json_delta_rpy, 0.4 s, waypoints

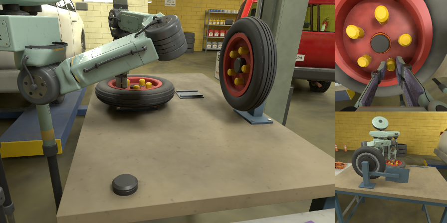R 344 321 105, 0 0 -100, 16 -99 0, 24. Base. Camera 652 -634 357, -11 93 -35, 99 13 3

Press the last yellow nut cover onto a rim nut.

{"arm": {"position": {"x": -0.2, "y": 0.0, "z": -12.4}, "rotation": {"roll": -0.1, "pitch": 0.0, "yaw": 0.0}, "grip": 0.11}, "base": {"forward": -0.1, "left": 0.1, "turn_left": 0.0}}
